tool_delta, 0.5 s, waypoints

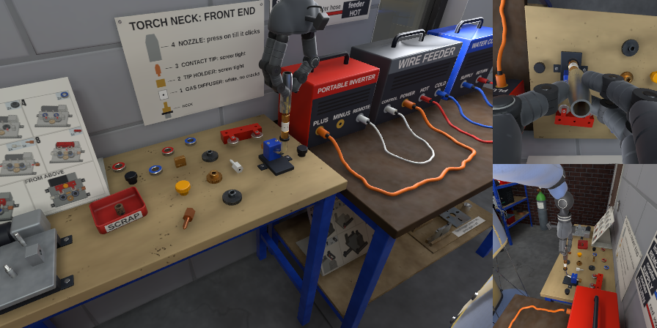R 86 254 627, -5 100 -3, -89 -6 -46, 12, tips 0 -17 176, 15 17 178, -15 18 178. Base. Camera 1320, -2 60 80, 100 3 0

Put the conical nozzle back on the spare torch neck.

R500497549500500500488t500526487i500481492m500479491 B500500500
